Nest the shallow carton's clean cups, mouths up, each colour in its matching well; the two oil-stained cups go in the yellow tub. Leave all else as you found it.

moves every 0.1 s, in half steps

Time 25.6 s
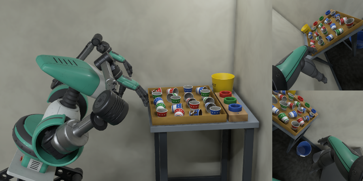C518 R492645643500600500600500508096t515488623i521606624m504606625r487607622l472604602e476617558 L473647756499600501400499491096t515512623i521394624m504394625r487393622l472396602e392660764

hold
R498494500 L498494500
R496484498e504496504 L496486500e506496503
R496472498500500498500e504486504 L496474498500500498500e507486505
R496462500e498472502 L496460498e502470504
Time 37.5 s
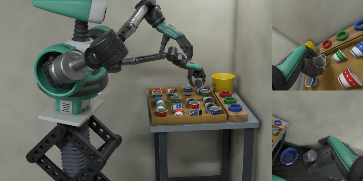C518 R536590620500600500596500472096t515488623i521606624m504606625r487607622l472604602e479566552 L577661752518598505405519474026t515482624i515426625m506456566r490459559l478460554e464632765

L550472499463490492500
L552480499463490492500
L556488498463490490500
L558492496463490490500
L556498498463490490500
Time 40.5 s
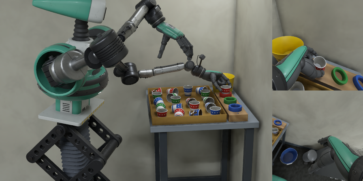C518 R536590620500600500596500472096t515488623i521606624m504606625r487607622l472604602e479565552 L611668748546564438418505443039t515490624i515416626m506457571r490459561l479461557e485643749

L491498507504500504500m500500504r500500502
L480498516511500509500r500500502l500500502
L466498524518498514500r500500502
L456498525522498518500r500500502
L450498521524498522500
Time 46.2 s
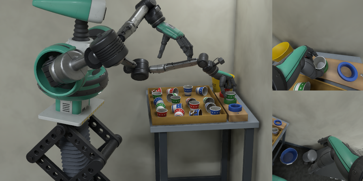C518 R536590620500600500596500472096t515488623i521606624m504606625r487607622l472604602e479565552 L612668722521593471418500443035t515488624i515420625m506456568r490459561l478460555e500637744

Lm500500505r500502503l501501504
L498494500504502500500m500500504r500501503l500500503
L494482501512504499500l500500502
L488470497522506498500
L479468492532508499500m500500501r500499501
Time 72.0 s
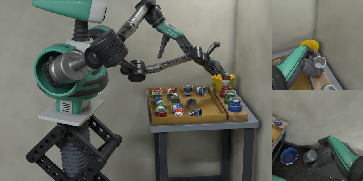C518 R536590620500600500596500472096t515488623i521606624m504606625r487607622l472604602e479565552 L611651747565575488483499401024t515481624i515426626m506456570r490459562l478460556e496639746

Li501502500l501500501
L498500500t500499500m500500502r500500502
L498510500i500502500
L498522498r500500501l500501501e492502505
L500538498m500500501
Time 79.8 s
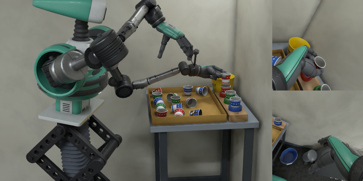C518 R536590620500600500596500472096t515488623i521606624m504606625r487607622l472604602e479565552 L610651747585533460458499409026t515482625i515427626m506457572r490459564l479461558e477656737

Lm500500501
hold
Lt500499500i500502499
hold
L500502500
L500510500
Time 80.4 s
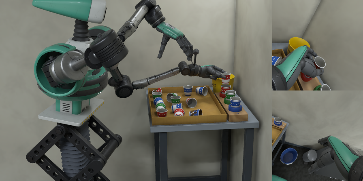C518 R536590620500600500596500472096t515488623i521606624m504606625r487607622l472604602e479565552 L610651747585533460458499409026t515483625i515427625m506457573r491460565l479461559e477656737

L500522500t501495499i501504499m500500499r500500499l500500499
L500538500t501494499i501506499m500500497r500500498l500499498
L500548500t501495500i501504500m500500498l500500498
L500548500t500499500i500501500m500500501r500500501l500500501
L500538500t500502500i500499500
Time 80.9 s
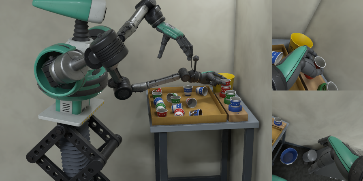C518 R536590620500600500596500472096t515488623i521606624m504606625r487607622l472604602e479566552 L610661747585533460458499409025t515482625i515427625m506457571r491460564l479461557e476658734

L500522500i499498500
Lt500503500i500498500
Lt499503500i500497500
Lt499506500i500493500
Lt499509500i500491500m500500501
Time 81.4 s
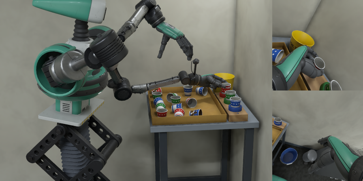C518 R536590620500600500596500472096t515488623i521606624m504606625r487607622l472604602e479565552 L610664747585533460458499409032t515487625i515422625m506457573r491460565l479461559e476658733

Lt500505500r500500501l500500501
hold
L496498500
L482500502503498506500t500499500m500500501e485500510
L464502504503496514500
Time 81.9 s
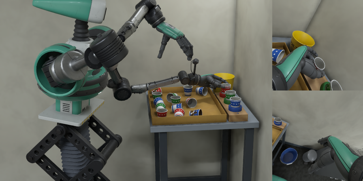C518 R536590620500600500596500472096t515488623i521606624m504606625r487607622l472604602e479566552 L609664747585534460458499409041t515492625i515415625m506457574r491460566l479461560e475658734

L446502502506494521500
L431502495509494525500
L418504488511492531500
L412506481511492533500e448502507
L405506478512490535500e450498507
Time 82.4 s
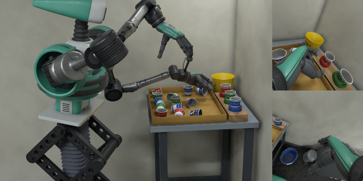C518 R536590620500600500596500472096t515488623i521606624m504606625r487607622l472604602e479566552 L590665746577557470465497406040t515491625i515415625m506457574r491460566l479461560e463660736

L403506476512490537500e454496507
L401506474512490539500e460496504
L401510472510492539500e464496506
L405508472510492537500e470496505
L409508471512492537500e478496504
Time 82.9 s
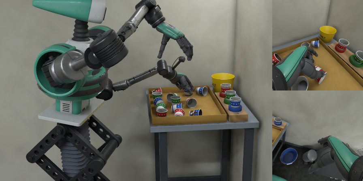C518 R536591620500600500596500472096t515488623i521606624m504606625r487607622l472604602e479566552 L564668740556581483475497403040t515491625i515415625m506457574r491460566l479461560e452659737

L417506474512492535500e486496503
L427504477509492531500e490496505
L440504480507494525500e494496505
L454502485504496520500e498498504
L475502493503498512500
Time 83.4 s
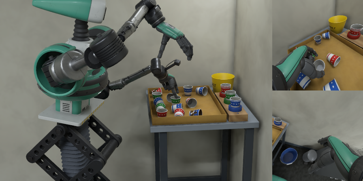C518 R536590620500600500596500472096t515488623i521606624m504606625r487607622l472604602e479565552 L545669736536593493482500402040t515491625i515415625m506457574r491460566l479461560e448658738

hold
L500500500
hold
hold
L498512500
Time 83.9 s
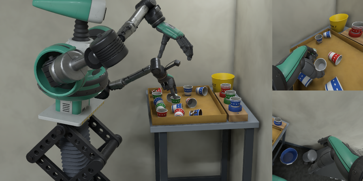C518 R536590620500600500596500472096t515488623i521606624m504606625r487607622l472604602e479565552 L544669735534594494482500402040t515491625i515415625m506457574r491460566l479461560e449658738

L498526500t500498500i500503500
L498528498t500493500i500509500
L500522498t500499500i500503500
L500512500t500495500i500505500m500500498r499500499l500500499
Lt500500499m500499500r499500500l501500500
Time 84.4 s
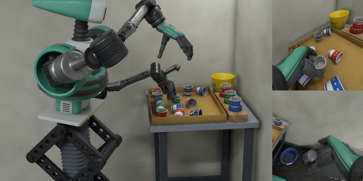C518 R536590620500600500596500472096t515488623i521606624m504606625r487607622l472604602e479565552 L544675735534594494482500402032t515487625i515422625m506457573r490460566l479461559e446658737

L500500500t500497500i500505500
L500500500t500496500m500500501l500500501
hold
Lt500499500i500502500
L502496500t501495499i501507499m500500498r500500498l500500498
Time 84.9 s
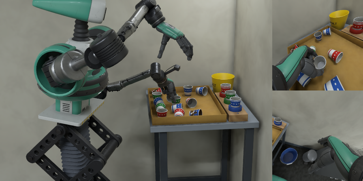C518 R536590620500600500596500472096t515488623i521606624m504606625r487607622l472604602e479565552 L544675735534594494482500402029t515485625i515425626m506457574r490460566l478461560e446658737

L514482499500506500500m500500497r500500497l501500497
L528466497500512500500t501494499i501507499m500500497
L546452495498518500500m500500497r500500497l501499497
L559446492498524500500t500494500m500500497r500500497e567492523
L573444488500528498500m500500497l500500498e577486524
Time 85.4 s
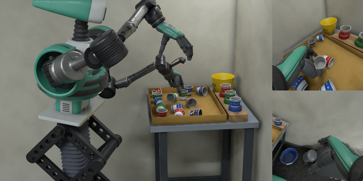C518 R536590620500600500596500472096t515488623i521606624m504606625r487607622l472604602e479566552 L555665733532594488467500405027t515484624i516427625m506456569r490460561l479460555e456657740

L583446487500530498500m500500497r500499498l500499498e584482519
L595450484500534498500e590478515
L603456483500536498500e590472511
L609464481498534498500e587468505
L609468481498534498500r500499499
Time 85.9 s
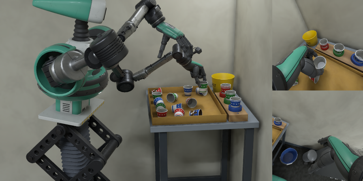C518 R536590620500600500596500472096t515488623i521606624m504606625r487607622l472604602e479565552 L581653728528594479441499419026t515483624i516427625m506456567r490459560l478459554e480651743

L609474481498534498500
L605480481500532496500
L599486482500530496500
L589492483498526498500t500494499i500506499m500499499
L573496486498520498500
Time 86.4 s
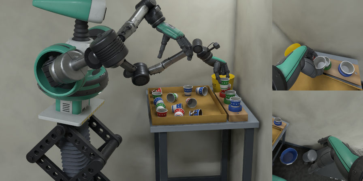C518 R536590620500600500596500472096t515488623i521606624m504606625r487607622l472604602e479565552 L606649724521593471422498438025t515482624i515428625m506456566r490459559l478459554e500641739

L557500488500516496500
L531502493
hold
L500502498500500500500
Lt500496500i501505500m500500501
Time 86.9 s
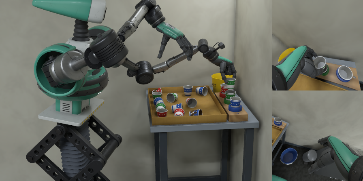C518 R536590620500600500596500472096t515488623i521606624m504606625r487607622l472604602e479565552 L612650722520593470418499442025t515482624i515428625m506455566r490459559l478459554e505639737

Li501504500
Lt500497500m500501501r500500501l500501501
Li500502500m500501502
Lt500498500r500500502l501501502
L500500500t500499500i500501500m500500502r500500502
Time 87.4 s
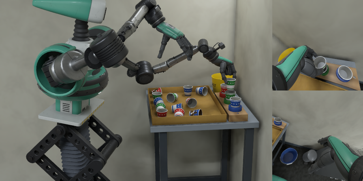C518 R536590620500600500596500472096t515488623i521606624m504606625r487607622l472604602e479565552 L612650722520593470418499442025t515482625i515428626m506457568r490459561l479460555e505639737

L502510502m500500502r500501503l501500502
L502522504m500500503l500500502
L500538502t500499500
L500548500i500501500r500500501
L500548500t500499500m500500499r500500499
